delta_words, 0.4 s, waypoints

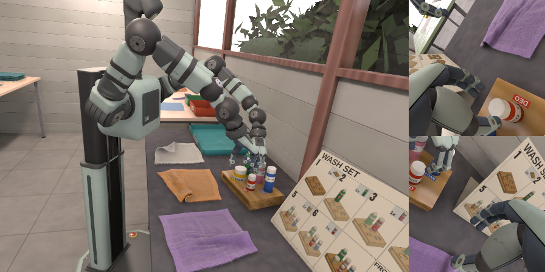R 149 362 729, -15 99 -1, 99 15 6, 49, tips 13 8 105, 20 70 105, 6 70 105, -8 34 55. L 225 438 883, -1 100 1, -6 -1 100, 40, tips 13 -12 105, 20 -64 105, 5 -65 105, -9 -35 50. Base. Camera 578, 3 34 94, 100 -8 0

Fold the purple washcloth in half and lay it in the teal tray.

R right 0 tipaway 0 open 1t500500500i500500500m500500500r500500500 L left 25 up 31 away 25 tipaway 2 ccw 27 tipleft 2 open 2t499500500i500498500m500499500r500501505 B500500500
